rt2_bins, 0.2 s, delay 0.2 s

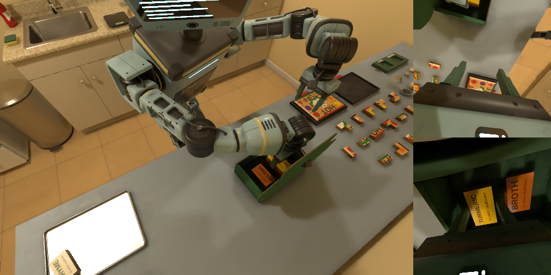R 602 -20 906, 0 0 -100, -22 -98 0, 60. L 554 160 1072, -1 0 -100, -98 21 1, 70. Base. Camera 643 -470 1584, -41 40 -82, 72 69 -2

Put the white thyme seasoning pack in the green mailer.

0 128 128 136 128 128 128 93 128 128 128 128 128 128 93 128 128 128
